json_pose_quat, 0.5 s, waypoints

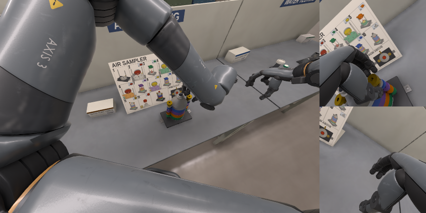R 541 -346 237, 1 0 -100, 93 37 1, 65, tips 17 6 123, 27 88 125, 6 88 125, -13 41 67. L 506 -69 171, 1 0 -100, -79 -61 -1, 35, tips 18 -21 123, 26 -72 125, 6 -72 124, -13 -41 61. Base. Camera 121 12 585, 57 12 -81, 20 -98 0
{"right": {"position": [0.541, -0.346, 0.237], "rotation": [0.002, 0.562, 0.827, 0.002], "gripper": 0.065, "thumb": [0.017, 0.006, 0.123], "index": [0.027, 0.088, 0.125], "middle": [0.006, 0.088, 0.125], "ring": [-0.013, 0.041, 0.067]}, "left": {"position": [0.506, -0.069, 0.171], "rotation": [0.002, -0.899, 0.439, -0.003], "gripper": 0.035, "thumb": [0.018, -0.021, 0.123], "index": [0.026, -0.072, 0.125], "middle": [0.006, -0.072, 0.124], "ring": [-0.013, -0.041, 0.061]}, "base": [0.000, 0.000, 0.000]}

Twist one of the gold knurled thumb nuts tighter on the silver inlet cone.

{"right": {"position": [0.541, -0.343, 0.237], "rotation": [0.003, 0.562, 0.827, 0.002], "gripper": 0.066, "index": [0.028, 0.088, 0.125], "ring": [-0.013, 0.041, 0.066]}, "left": {"position": [0.505, -0.067, 0.171], "rotation": [0.003, -0.902, 0.433, -0.002], "thumb": [0.017, -0.020, 0.124], "index": [0.025, -0.072, 0.125], "middle": [0.006, -0.072, 0.125], "ring": [-0.013, -0.040, 0.066]}}
